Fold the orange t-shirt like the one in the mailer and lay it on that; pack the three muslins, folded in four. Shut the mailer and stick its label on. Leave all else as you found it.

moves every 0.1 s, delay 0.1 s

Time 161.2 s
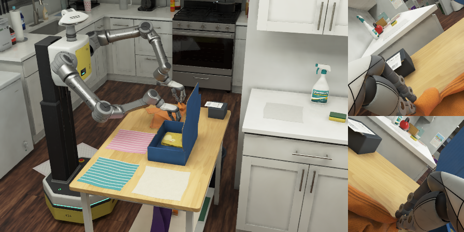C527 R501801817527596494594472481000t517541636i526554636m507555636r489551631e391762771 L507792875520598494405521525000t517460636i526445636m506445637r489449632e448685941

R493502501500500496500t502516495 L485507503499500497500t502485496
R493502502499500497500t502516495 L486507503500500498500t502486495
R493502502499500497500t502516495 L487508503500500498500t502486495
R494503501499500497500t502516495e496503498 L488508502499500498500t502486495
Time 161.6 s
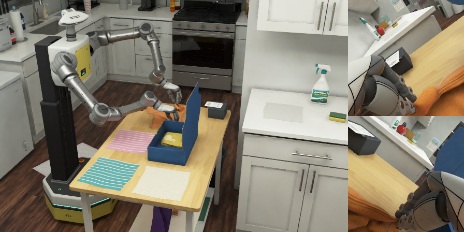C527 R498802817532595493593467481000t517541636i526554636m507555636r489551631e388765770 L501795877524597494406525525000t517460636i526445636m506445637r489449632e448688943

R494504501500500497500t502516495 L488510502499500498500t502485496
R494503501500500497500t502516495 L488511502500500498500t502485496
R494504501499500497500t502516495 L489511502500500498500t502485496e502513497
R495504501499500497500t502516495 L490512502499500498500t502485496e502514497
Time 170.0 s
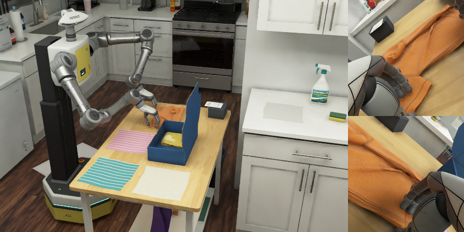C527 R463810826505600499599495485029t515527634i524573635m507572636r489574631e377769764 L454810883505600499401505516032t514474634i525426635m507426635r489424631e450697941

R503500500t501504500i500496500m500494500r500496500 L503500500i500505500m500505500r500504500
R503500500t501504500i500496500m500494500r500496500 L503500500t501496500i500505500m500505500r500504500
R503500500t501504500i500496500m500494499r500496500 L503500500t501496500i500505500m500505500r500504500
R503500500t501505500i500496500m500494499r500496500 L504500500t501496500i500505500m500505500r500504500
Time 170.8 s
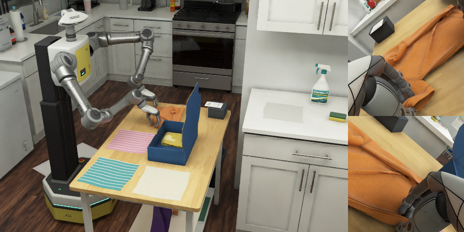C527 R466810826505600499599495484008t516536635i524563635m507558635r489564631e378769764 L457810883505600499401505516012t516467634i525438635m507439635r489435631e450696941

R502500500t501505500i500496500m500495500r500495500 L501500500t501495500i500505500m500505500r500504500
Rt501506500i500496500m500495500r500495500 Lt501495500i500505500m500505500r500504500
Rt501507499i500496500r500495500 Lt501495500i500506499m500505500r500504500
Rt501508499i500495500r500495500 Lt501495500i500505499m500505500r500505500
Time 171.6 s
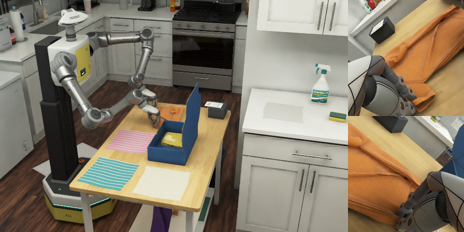C527 R467810826505600499599495484000t516538636i525554636m507554636r489552631e379768764 L458810883506600499401506516000t517461636i526446636m507446637r489446631e449696941

Rt502516496 Lt502487496i498507497
Rt502515496 Lt502486496
Rt502515496 Lt502487496
Rt502515496 Lt501487496m500505497
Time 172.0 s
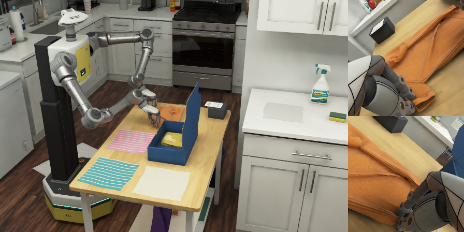C527 R467810826505600499599495485000t517539636i526555636m507554637r489552631e379768764 L458810883506600499401506516000t517460635i526446636m506447636r489448631e450696941

Rt502515496i498494498 Lt501488496
R499501500500500501500t502515495 L499499500t501488496
R499500500t502515495 L500496500500500501500t501488496
R500498500500500502500t502515495e506494499 L501493500t501488496
R500496500501500503500t502515495 L502490500500500502500
R501495500501500504500t502515496 L502489499
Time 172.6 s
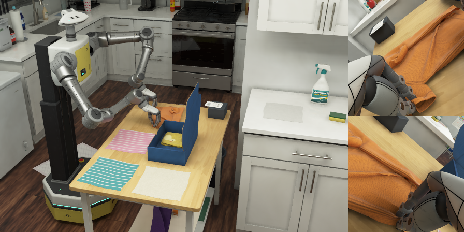C527 R467810826502600499599497485000t517540636i525555636m507554637r489552631e380767764 L459808883504600500401504516000t517460635i526446635m507447636r489449631e449693942

R501494500501500504500t502515496 L502488499500500502500t501487497
R501493500500500504500t502515496 L502489500500500502500t501487497
R500494500500500503500t502515496 L502490500t501488497e499487500
R500495500500500502500t502515496 L501492500500500501500t501488496e499491498
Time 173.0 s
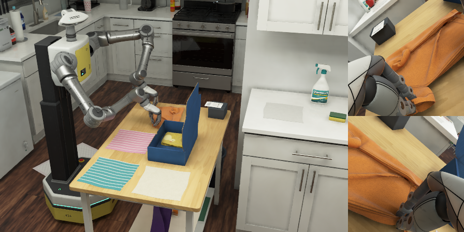C527 R467807825497600500599503485000t517540636i525555636m507554637r489552631e383764764 L460804882502600499401502516000t517459636i526446636m507446636r489449631e449689942

R500497499500500502500t502515496i499493498 L500494500t501488496
R500498500t502515496 L500496500500500501500t501488496
Rt502515495 Lt501488496
Rt502516495i498494498 Lt501488496
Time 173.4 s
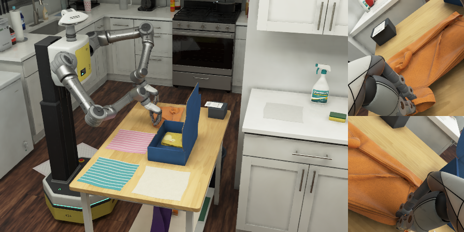C527 R467807825494600500599506485000t517541636i526554636m507554637r489552631e384764764 L460802882500600499401500516000t517459635i526446635m507446636r489449631e448687943

R499499500t502516495 Lt501488496
Rt502516495 Lt501488496
Rt502516495 Lt501488496
Rt502516495
Rt502516495
Rt502516495
Rt502516495
Rt502516495
Rt502516495
Rt502516495 L501497500
R500498500501500501500t502516495 L502495500500500501500
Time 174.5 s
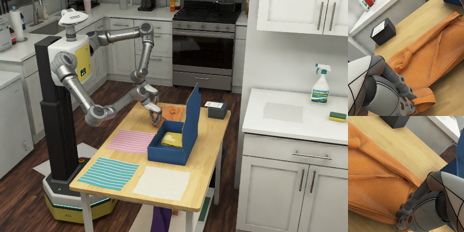C527 R467807825494600500599506485000t517541636i525554636m507554637r489552631e384764764 L461802882500600499401500516000t517460635i526446635m507446636r489449631e448686943

R500497500t502516495 L505492499501500502500
R501497500500501501500t502516495 L507490499501500503500
R501497499500501502500t502516495 L509488498500501503500
R501496499t502516495 L511488498500501503500
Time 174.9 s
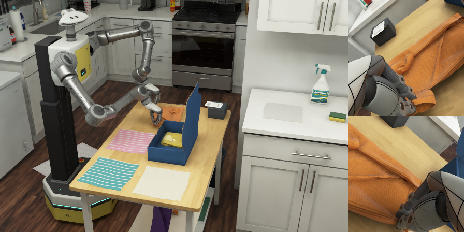C527 R468806825492600501598508484000t517541636i525554636m507554637r489552631e385763765 L464798881496600500401496516000t517460635i526446635m507446636r489449631e447682943

R502496499500501502500t502516495 L511488498501501504500
R502497500500501503500t502516495 L512489498501501504500
R502497499501501503500t502516495 L513491498501501504500
R502497499501500503500t502516495 L513492497500501504500
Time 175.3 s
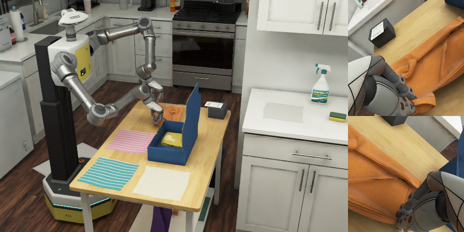C527 R469805825488599502598512483000t517541636i525554636m507554637r489552631e387762765 L469794880491600502402490517000t517460635i526446635m507447636r489449631e446677943

R503497499500500503500t502516495 L513492497500501504500
R503497499500501503500t502516495 L514492498501501504500
R503497499501501503500t502516495 L516492498501501503500
R503497499501500503500t502516495 L516493497500501503500
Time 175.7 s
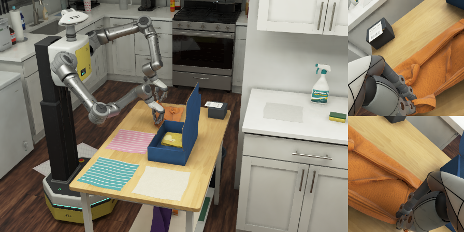C527 R470804824484599503597517482000t517541636i525554636m507554637r489552631e389760766 L475791879485599503403485519000t517460635i526446635m507447636r489449631e446675943

R503498499500500503500t502516495 L515495497500501504500
R503498499500501503500t502516495 L515497497500501504500
R503499500501501503500t502516495 L515499497500501504500
R503499500501500504500t502516495 L515500497500501503500
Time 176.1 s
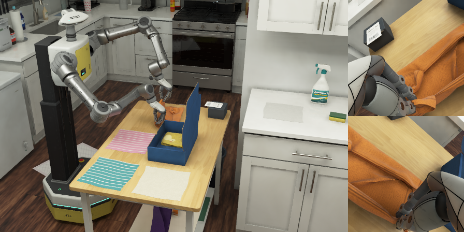C527 R472804824478598504596522482000t517541636i525554636m507554637r489552631e391759767 L483790878478598504405478520000t517460635i526446635m507447636r489449631e446678943

R503499499501500504500t502516495 L514502497501500503500t501488497
R504499499500501503500t502516495 L515503497501500503500
R503500499500501503500t502516495 L515504497500500503500
R503500499501501504500t502516495 L515505497500500503500t501488496
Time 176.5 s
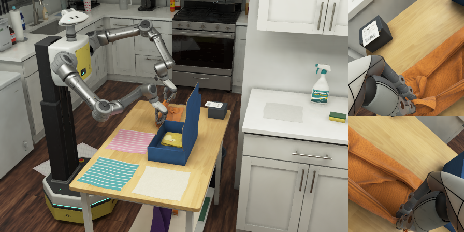C527 R474804823474596505594527481000t517541636i525554636m507554637r489552631e394757769 L489791876474596505406474520000t517459635i526446635m507446636r489449631e448683943

R503501499501500504500t502516495 L514506498501500504500t501488496
R504501499501500503500t502516495 L514506497501500504500t501488496
R503501500501501503500t502516495 L513507497500500503500t501488496
R503500499500501503500t502516495 L512507497500500502500t501488496
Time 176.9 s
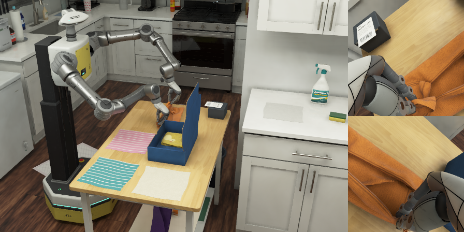C527 R475805823468595507593532481000t517541636i525554636m507554637r489552631e396756771 L495794875468595507408467520000t517460635i526446635m507446636r489449631e449691941

R503500499500500503500t502516495 L511508498500499503500t501488496
R503501499501500503500t502516495 L510509498501499503500
R503502499501500503500t502516495 L510510497501500503500
R503502499501500503500t502516495 L509512497500500503500
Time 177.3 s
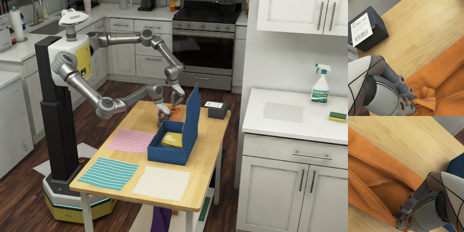C527 R477806823464593508591537481000t517541636i525554636m507554637r489552631e398755772 L500798874463593508409462519000t517460635i526446635m507447636r489449631e450699937

R503502500500500503500t502516495 L509512498500500502500
R502502500500500503500t502516495 L508512499501500502500
R502502500500500503500t502516495 L506510499501500502500
R501501499501500502500t502516495 L503508499
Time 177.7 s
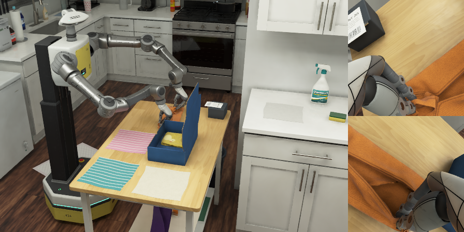C527 R478807823459591508589542481000t517541636i525554636m507554637r489552631e400754775 L503804873459591509411458518000t517460635i526446635m507447636r489449631e450707933

R500500499t502516495 L502504499500500500500
Rt502516495
Rt502516495 L499499500
Rt502516495
Rt502516495
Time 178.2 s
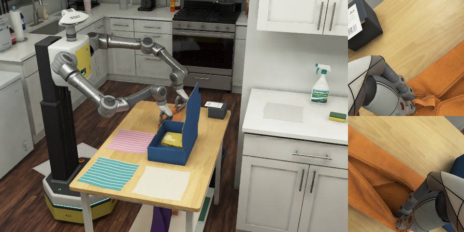C527 R478807822459591509589542481000t517541636i525554636m507554637r489552631e400754775 L504805873459591509411458518000t517460635i526446635m507447636r489449631e450709932

Rt502516495
Rt502516495
Rt502516495
Rt502516495
Rt502516495
Rt502516495
Rt502516495
Rt502516495
Rt502516495
Rt502516495
Rt502516495
Rt502516495
Rt502516495
Rt502516495
Rt502516495
Rt502516495
Rt502516495
Rt502516495
Rt502516495
Rt502516495
Rt502516495
Rt502516495
Rt502516495
Rt502516495
Rt502516495
Rt502516495
Rt502516495
Rt502516495
Rt502516495
Rt502516495
Rt502516495
Rt502516495
Rt502516495
Rt502516495
Rt502516495
Rt502516495
Rt502516495
Rt502516495 L498498500
R498498501t502516495 L497496501
R497498501t502516495 L496494502
R496498501t502516495 L494493502
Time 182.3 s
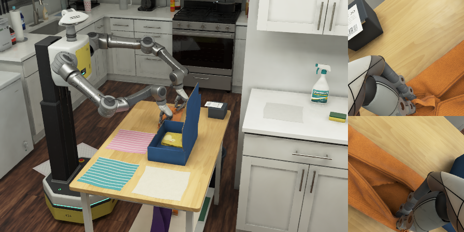C527 R478807823459591509589542481000t517541636i525554636m507554637r489552631e400754775 L504804873459591508411458518000t517460635i526446635m507447636r489449631e450707933

R495498501t502516495 L492494502
R495498501t502516495 L491495502
R495498501t502516495 L491496502
R495499501t502516495 L492498502
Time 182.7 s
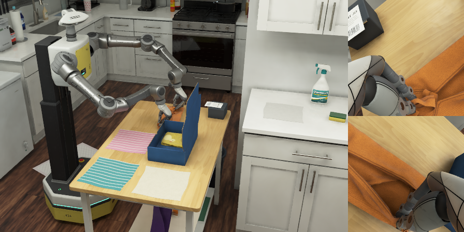C527 R476806823459591509589542481000t517541636i525554636m507554637r489552631e399754774 L501802874459591508411458518000t517460635i526446635m507447636r489449631e450704935

R496500501t502516495 L492501502500500501500
R496501501t502516495 L492504502
R496501501t502516495 L493505502e500502497
R497501500t502516495 L495505501e500502495
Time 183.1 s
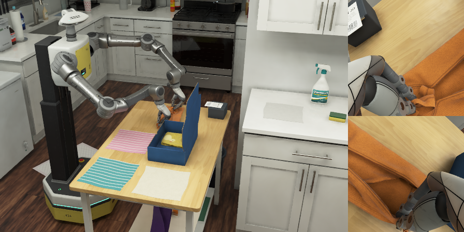C527 R475807823459591509589542481000t517541636i525554636m507554637r489552631e398755773 L498804875458591508411458518000t517460635i526446635m507447636r489449631e450704936

Rt502516495e503497501 L496503500e500505497
Rt502516495
Rt502516495
Rt502516495
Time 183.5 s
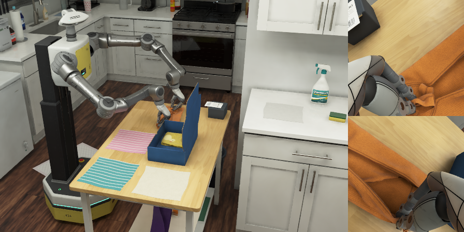C527 R475807823459591509589542481000t517541636i525554636m507554637r489552631e399755773 L497805875458591508411458518000t517460635i526446635m507447636r489449631e450704936

R499499500500500500500t502516495
Rt502516495
Rt502514496i499495498m500496497r500501500 Lt501489497i498506498m500504498r500499500
Rt501506497i500502500m500503498r500507501 Lt500496498i499498500m500497499r500492501
Rt499495498i500513501m500513500r500518502 Lt499506499i500486502m500488499r500482502
Rt498489498i501519501m500516499r500518500 Lt498511499i500484501m500484500r500482500
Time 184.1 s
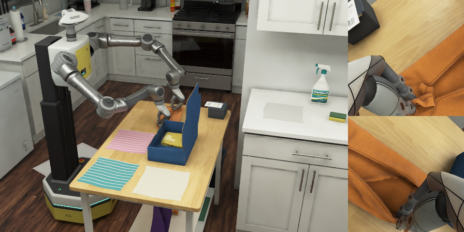C527 R475807823458591509589542481006t517539634i525560637m507562636r489564633e399755773 L497805875458591508411458518007t517462634i526438637m507439635r489436633e450704936

Ri500516499m500513500r500512499 Li500482500m500486500
Ri499508499 Li499493499r500495499
Ri499502499
hold
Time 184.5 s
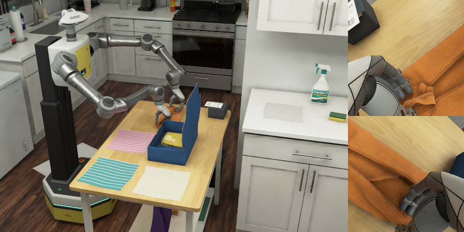C527 R475807823458591509589542481026t515530634i525572635m507571636r489572631e399755773 L497805875458591508411458518026t515470634i525427636m507428635r489428631e450704936

L499499500500500499500
R501500500 L501499500
R504500499500500498500 L503499499500500499500
R507500499499500497500 L506500498499500499500
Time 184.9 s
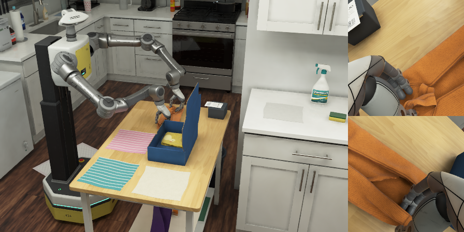C527 R476808823459591509589542481026t515529634i525572635m507572636r489572631e399755773 L498805875459591508411458518026t515471634i525428636m507428635r489428631e450704935

R508499498499500497500 L507500498499500498500
R509499498499500497500 L508500499500500497500
R508499498499500496500 L507499499500500497500
R506500499499500496500 L505499499
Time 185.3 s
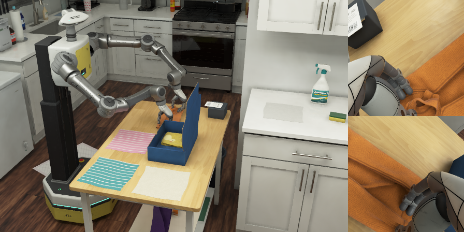C527 R480808822464593507591537481026t515529634i525572635m507572636r489572631e400754774 L502806874462592508410461519026t515471634i525428636m507428635r489428631e450706934

R504499499500500496500 L504498499499500498500
R502498499500500496500 L502497499499500497500
R501496499499500496500 L501496500499500496500
R501494500499500497500 L500494500499500496500
